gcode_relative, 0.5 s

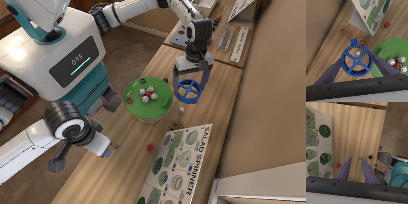R 370 -200 203, 0 -1 -100, -100 -2 0, 40. L 535 183 206, 11 -10 -99, -73 -68 -1, 109. Base. Camera 594 -219 745, -26 44 -86, 87 49 -1

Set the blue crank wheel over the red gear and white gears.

T2 G91 G1 X-102.2 Y-43.3 Z27.5 A-0.2 B0.3 C-26.5 S99.2
